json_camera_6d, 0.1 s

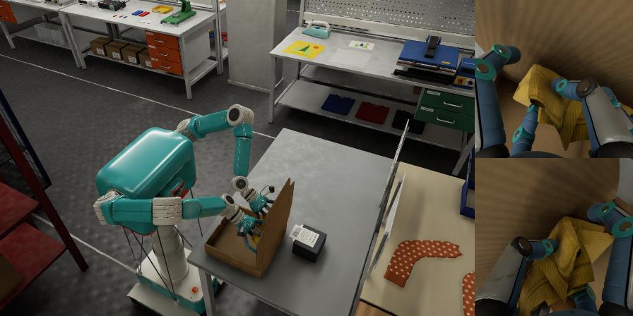R 102 331 1376, 72 68 13, -38 24 89, 4, tips 0 -2 120, 52 0 123, 0 15 124, -69 0 123. L 156 261 1457, 70 71 10, 38 -24 -89, 4, tips 0 6 122, 52 0 123, 0 -12 123, -70 0 123. Base. Camera 2131, -3 -75 -66
{"right": {"position": [0.102, 0.331, 1.376], "rotation": [-0.576, 0.694, -0.433, -0.381, 0.240, 0.893], "gripper": 0.004, "thumb": [0.000, -0.002, 0.120], "index": [0.052, 0.000, 0.123], "middle": [0.000, 0.015, 0.124], "ring": [-0.069, 0.000, 0.123]}, "left": {"position": [0.156, 0.261, 1.457], "rotation": [0.612, -0.659, 0.438, 0.377, -0.244, -0.893], "gripper": 0.004, "thumb": [0.000, 0.006, 0.122], "index": [0.052, 0.000, 0.123], "middle": [0.000, -0.012, 0.123], "ring": [-0.070, 0.000, 0.123]}, "base": [0.000, 0.000, 0.000]}

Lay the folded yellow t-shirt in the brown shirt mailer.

{"right": {"position": [0.099, 0.341, 1.387], "rotation": [-0.583, 0.687, -0.433, -0.404, 0.218, 0.889], "gripper": 0.000, "thumb": [0.000, 0.004, 0.116], "index": [0.052, 0.000, 0.123], "middle": [0.000, -0.001, 0.116], "ring": [-0.070, 0.000, 0.123]}, "left": {"position": [0.154, 0.270, 1.467], "rotation": [0.617, -0.652, 0.440, 0.399, -0.223, -0.889], "gripper": 0.000, "thumb": [0.000, -0.003, 0.117], "index": [0.051, 0.000, 0.123], "middle": [0.000, 0.004, 0.115], "ring": [-0.070, 0.000, 0.123]}, "base": [0.000, 0.000, 0.000]}
